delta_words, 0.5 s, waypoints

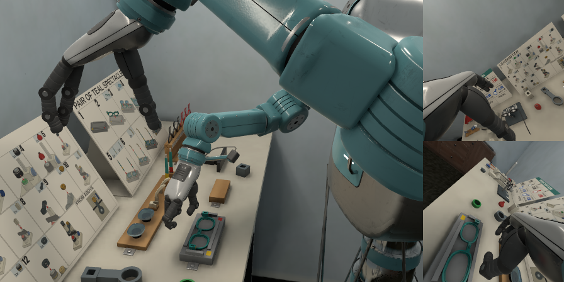R -65 550 781, -1 100 1, -54 0 -84, 29, tips 16 17 107, 16 77 107, 6 43 74. L -130 184 476, 0 100 0, 100 0 -3, 96, tips 15 12 123, 21 -106 124, 4 -106 125. Base. Camera 1361, 0 41 91, 100 -1 0

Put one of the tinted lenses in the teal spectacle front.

R left 52 away 2 cw 34 open 1t500500500i500500500m500500499 B500500500
